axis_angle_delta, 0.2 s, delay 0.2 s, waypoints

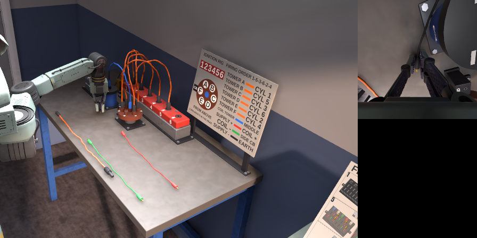R 667 444 25, 1 0 -100, 97 -24 0, 11. Base. Camera 127 -1114 909, 47 73 -50, 86 -51 7

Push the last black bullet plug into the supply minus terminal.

position: -0.4 0.8 2.8; rotation: -0.18 0.34 0.92 0.1; gripper: 0.0
base: 0.0 0.0 0.0
